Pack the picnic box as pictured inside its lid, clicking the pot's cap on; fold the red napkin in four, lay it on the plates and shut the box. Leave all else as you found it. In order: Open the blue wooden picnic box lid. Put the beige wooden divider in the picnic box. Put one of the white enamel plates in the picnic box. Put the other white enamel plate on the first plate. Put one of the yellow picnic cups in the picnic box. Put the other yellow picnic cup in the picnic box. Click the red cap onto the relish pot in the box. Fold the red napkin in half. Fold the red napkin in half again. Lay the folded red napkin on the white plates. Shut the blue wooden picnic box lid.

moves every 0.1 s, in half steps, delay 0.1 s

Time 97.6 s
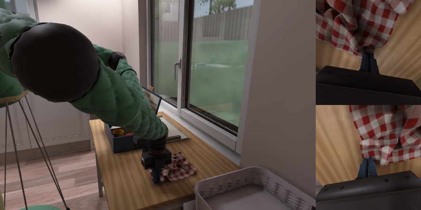C516 R500626424500600500593500537004e460499327 L488626467501600500416500446003e438516570

R479488488 L480490508
R491472496499500502538 L492474504500500500539e504486501
R505452503 L503452502
R511442508 L511440505
R511448508 L509448504
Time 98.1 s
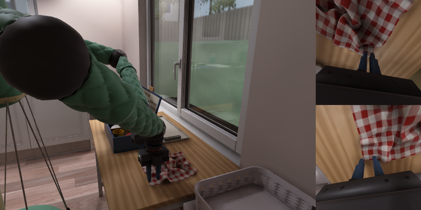C516 R499618423499600500593501537043e459495324 L487618468501600500416500446030e439510573

R510460507 L509462504
R507480505 L503480502
R502492501 L502490501
hold
hold
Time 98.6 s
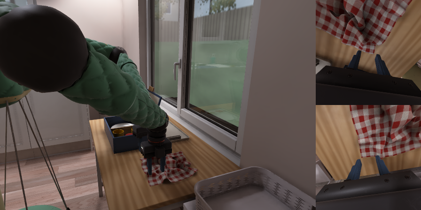C516 R501614424499600500593501537042e459493324 L489614468500600500416500446042e439508574

hold
hold
hold
R496496502
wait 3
R499516502500504497500 L498518503500504500500
R499536502500508497500e512520521 L498538506502506501500e502524480
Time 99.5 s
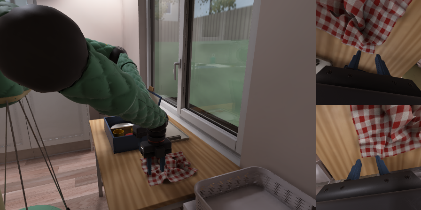C516 R501615424500600500593500536042e459494324 L489615469501600500415500447042e439509574

R498550499500510497500e514526525 L498550506503506500500
R500548500501508498500 L499548504501506498500
R497540500501506498500 L498540506
R497528500501502498491 L497528505500502500492
R496512499498500499500 L494512501
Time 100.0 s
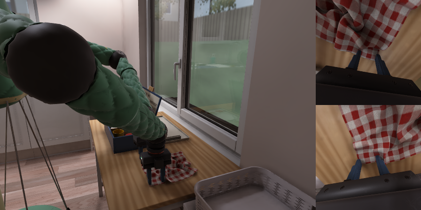C516 R501626424501600500595499531043e460499327 L489626470500600501413501450042e438514571

R491508499498500499490 L493508500500500500490
R491506499500500500490 L492508497500500500490
R490506497500500500490 L491508496500500500490
R490506497500500500492 L488508496500500500490
R486506495500500500490 L488508496500500500490
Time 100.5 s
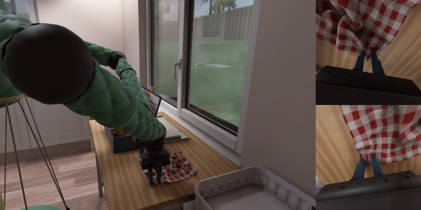C516 R499626423501600500595499531015e460499327 L488626469500600500413500450019e438515571

R486506495500500500494 L486508495500500500491
R485506494500500500494 L486508495500500500494
R483506496 L485508494500500500495
R485506497 L485508497
R488506496 L485508497
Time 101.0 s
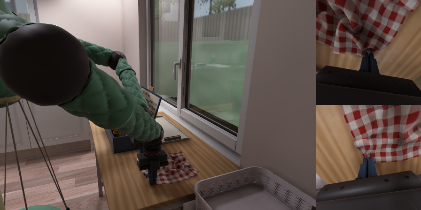C516 R497626423501600500595499531004e459499325 L486626467501600500413501450003e438515571

R490506497 L490508497
L491508499
hold
hold
R490488497 L490488500
R487466493 L486466500500502500500e506484499
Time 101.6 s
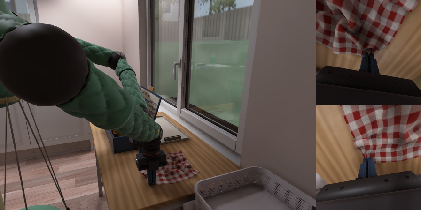C516 R497626422501600500595499531003e458499324 L485626467501600500413501450002e438515571

R490432490498498499495 L480434500500504500500e507462510
R490410486 L472412502500506500500e506452519
R487400481500496500500 L464402502500508500500e504452522
R485400472500494500500 L458400500500510500500e504452518
R483402466500494500500 L451402497500510500500e503448520
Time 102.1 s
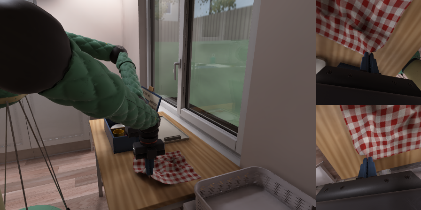C516 R494607418501600500594499533002e451489314 L478608467501600501411501455002e439502577

R478402462500494500500 L446402493500512500500e504446515
R471400462 L442400488499510502500e503448512
R465404463499496502500 L443404484500508503500
R456406466 L441406480
R448408470e450470460 L440408477500502500500
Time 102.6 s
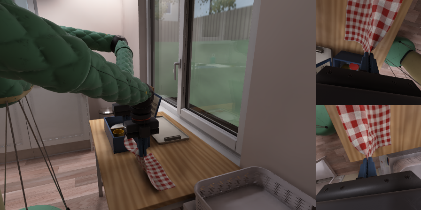C516 R487582408501600500593499537002e436480300 L464583464501600500407501462002e440487581

R441414475 L440414477
R440418477 L440418477
R451438482 L452438481e509470484
R465456487 L465456487
R482478497 L482478494
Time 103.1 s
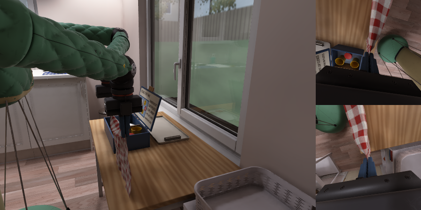C516 R474563402501600500593499537002e423476291 L451563458501600500407501463002e441478580

hold
R498496503 L499498502
hold
hold
hold
